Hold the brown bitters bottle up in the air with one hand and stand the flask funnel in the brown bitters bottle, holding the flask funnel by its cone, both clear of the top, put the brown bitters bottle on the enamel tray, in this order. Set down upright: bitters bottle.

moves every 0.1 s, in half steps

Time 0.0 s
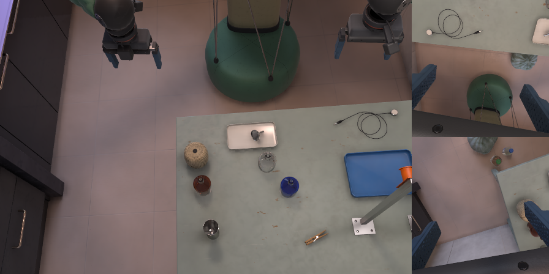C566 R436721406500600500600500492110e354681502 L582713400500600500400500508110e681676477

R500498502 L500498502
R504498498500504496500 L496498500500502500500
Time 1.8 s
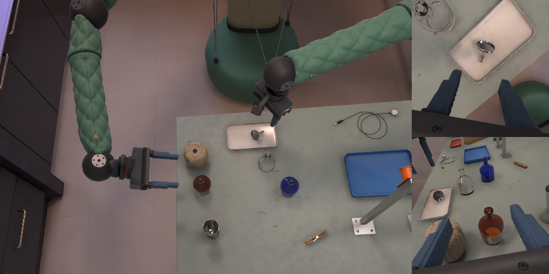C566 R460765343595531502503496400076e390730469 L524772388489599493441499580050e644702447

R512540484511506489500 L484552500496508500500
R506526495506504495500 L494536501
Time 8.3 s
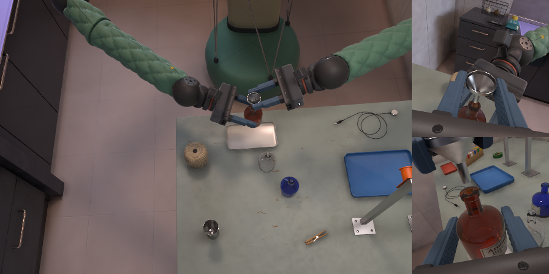C566 R518759384593527475473501404054e373727482 L512736384405526481480501598036e666738468

hold
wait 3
L498498504
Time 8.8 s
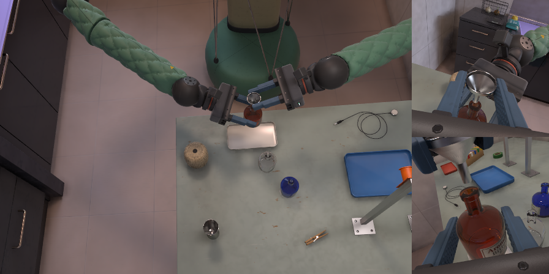C566 R518759384593527475473501404054e373727482 L512736384405526481480501598036e666738468

L498502504
L498504504
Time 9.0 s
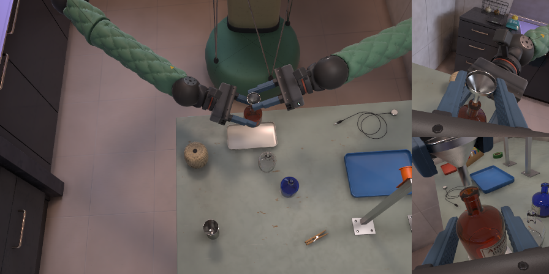C566 R518759384593527475473501404054e373727482 L512737384405526481480501598036e666738468

L498506504
L498508504
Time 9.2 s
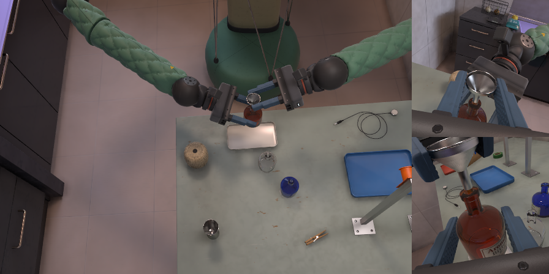C566 R518759384593527475473501404054e373727482 L512738385405526481480501598036e666738468

L500510502
L500508502
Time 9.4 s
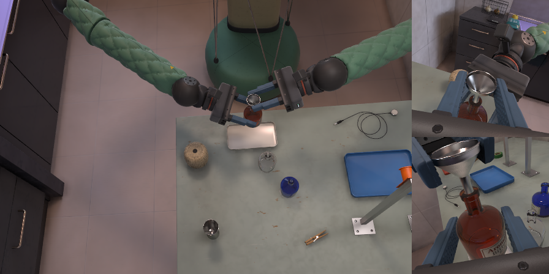C566 R518759384593527475473501404054e373727482 L512739384405526481480501598036e666739468

L500508502
L500508502
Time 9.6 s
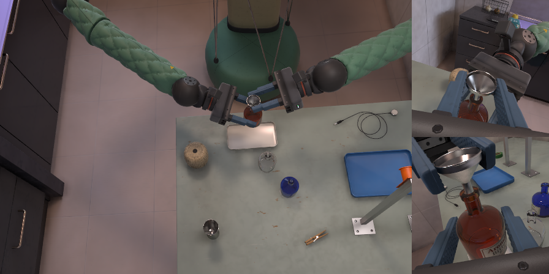C566 R518759384593527475473501404054e373727482 L512740384405526481480501598036e666740469

L498508502
L498508502
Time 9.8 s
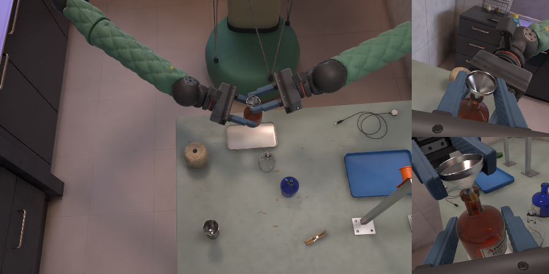C566 R518759384593527475473501404054e373727482 L512741384405526481480501598036e666741469

L500506502
L500504502
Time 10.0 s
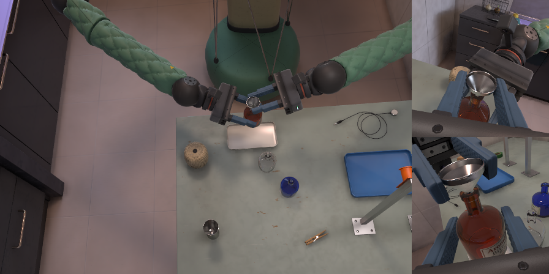C566 R518759384593527475473501404054e373727482 L512742384405526481480501598036e666742469

hold
hold
L500498502500500500520
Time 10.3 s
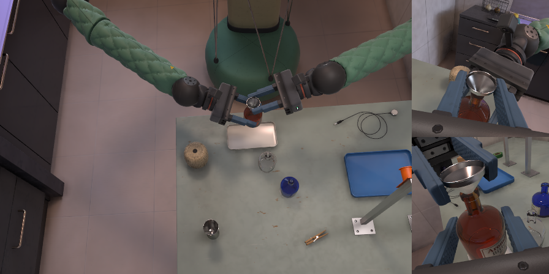C566 R518759384593527475473501404054e373727482 L512743384405526481480501598036e666742469

hold
hold
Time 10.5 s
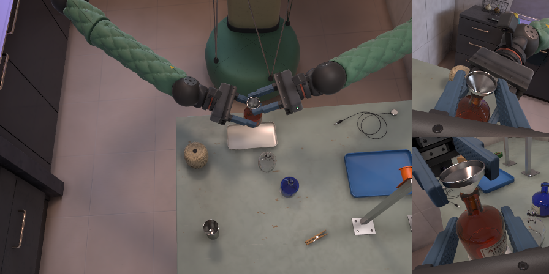C566 R518759384593527475473501404054e373727482 L512743384405526481480501598051e666742469

hold
hold
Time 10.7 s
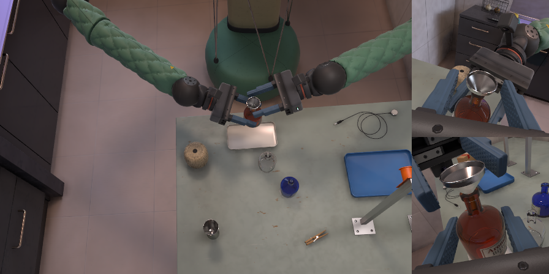C566 R518759384593527475473501404054e373727482 L512743384405526481480501598056e666742469

L509494505e498502498
L525488509e509500507
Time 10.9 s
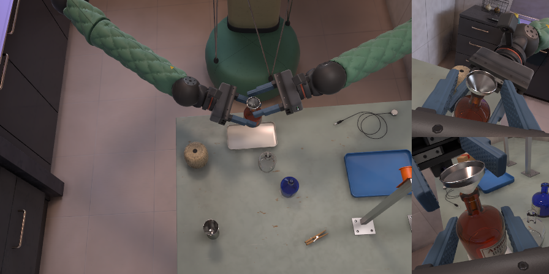C566 R518759384593527475473501404054e373727482 L513743385405526481480501598056e666741470

L548482513e522502520
L564474517e534502530
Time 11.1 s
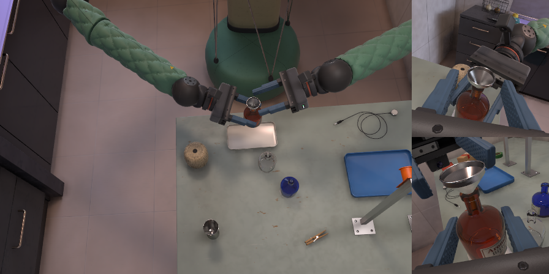C566 R518759384593527475473501404054e373727482 L517741386405526481480501598056e670740472

R502496504 L576468517e543498537
L581462519e543494539
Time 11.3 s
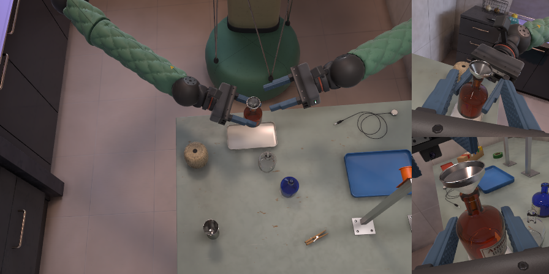C566 R518759384593527475473501404054e373727482 L526738387405526480480501598056e676739477

L575462518e538494536
R498496500 L564466515e532492531
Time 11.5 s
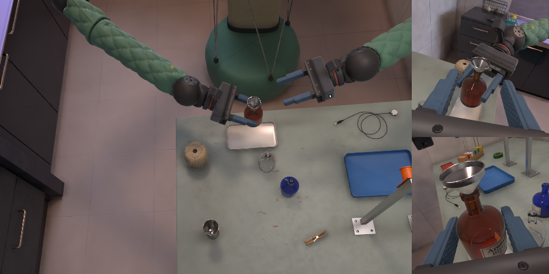C566 R518758384593527474473501404054e373727482 L534734389405526480480501598056e681737482

L546476511
L519486508
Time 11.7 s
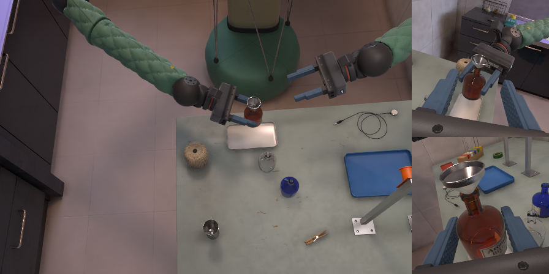C566 R518758384593527475473501404054e373727482 L539732390405526480480501598056e685736485

L500494504
hold
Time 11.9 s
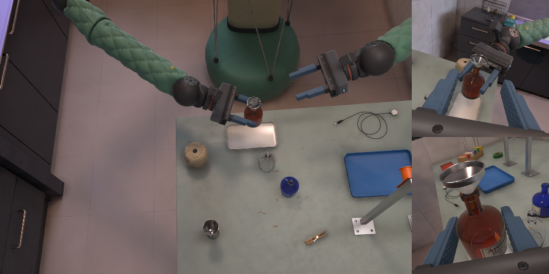C566 R518759384593527475473501404054e373727482 L540731390405526481480501598056e685736485

hold
hold
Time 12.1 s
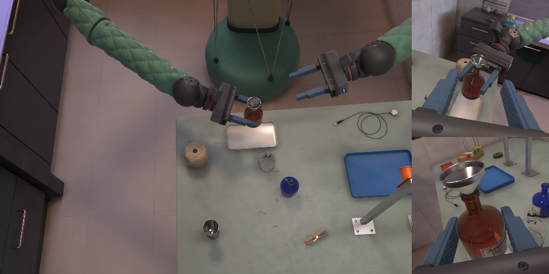C566 R518759384593527475473501404054e373727482 L540731390405526481480501598056e685736485

hold
L498498502
L496498502
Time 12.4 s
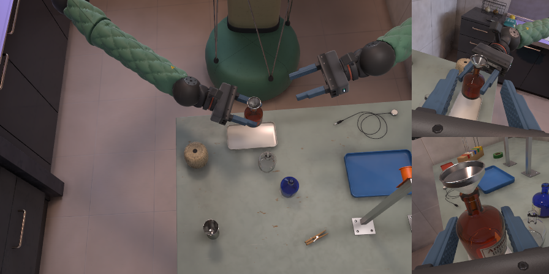C566 R518759384593527475473501404054e373727482 L540731390405526481480501598056e685736485

hold
L496496502
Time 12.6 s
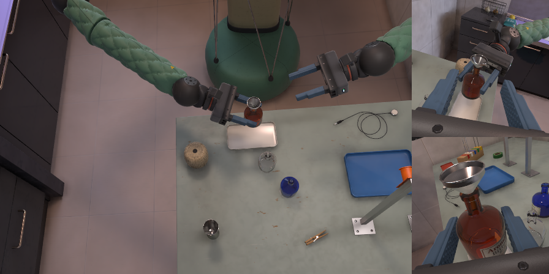C566 R518759384593527475473501404054e373727482 L540732390405526481480501598056e685736485

hold
hold
hold
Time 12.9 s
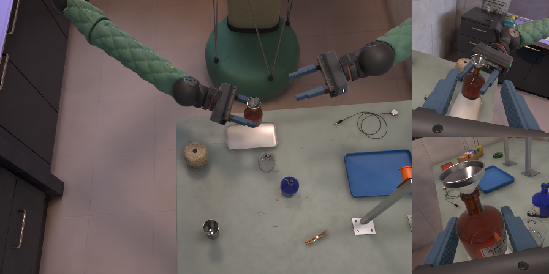C566 R518759384593527475473501404054e373727482 L540731390405526481480501598056e685736485

R498520502
R498546502
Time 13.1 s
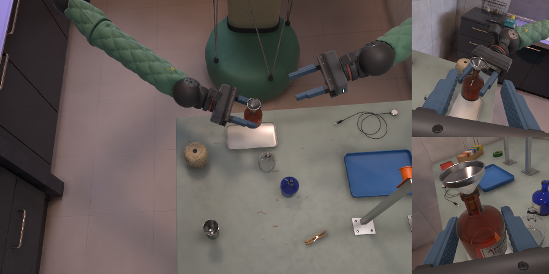C566 R518762384593527475473501404054e373728482 L540731390405526481480501598056e685736485

R498570502
R498584500e525570503
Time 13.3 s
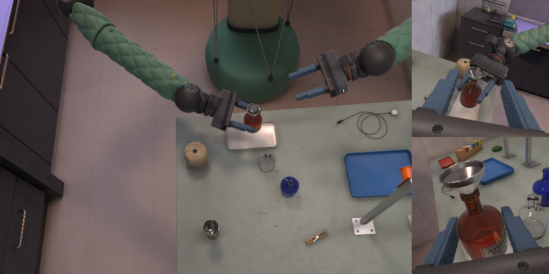C566 R518770384593527475474501404054e375734483 L540731390405526481480501598056e685736485

R498586500e527572505
R498580500e527570507
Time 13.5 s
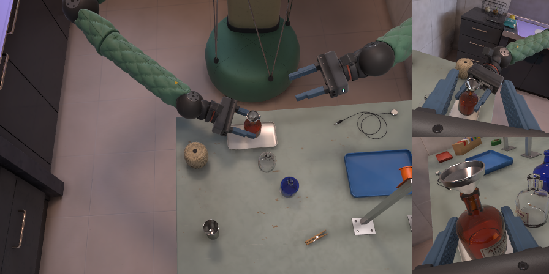C566 R518780384593527475474501404054e376741484 L540731390405526481480501598056e685736485

R498556502e523552505
R498528504e518532500
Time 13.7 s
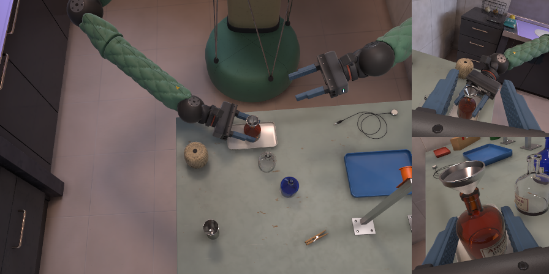C566 R518786384593527475473501404054e378746485 L540731390405526481480501598056e685736485

R498508504e514518496
R498504502e511512495
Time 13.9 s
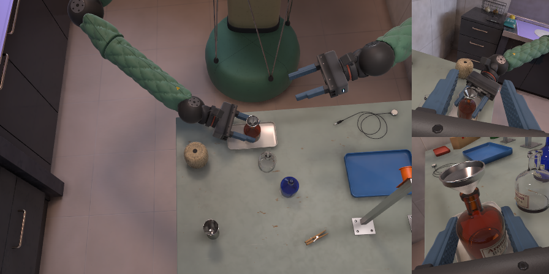C566 R518787384593527475473501404054e378747486 L540731390405526481480501598056e685736485

R498498500500500498500e511510495
R498498502
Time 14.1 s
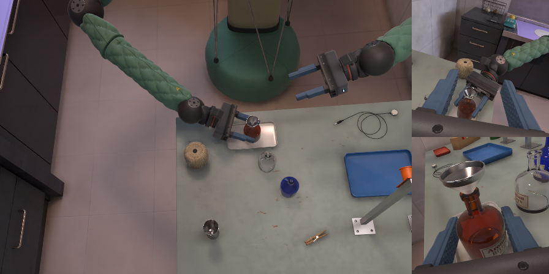C566 R518787384593526475473501404054e378747486 L540731390405526481480501598056e685736485

hold
hold
R498498502500500500519
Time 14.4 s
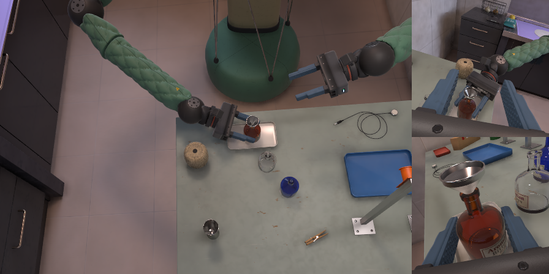C566 R518787384593526474473501404054e378747486 L540731390405526481480501598056e685736485

hold
hold
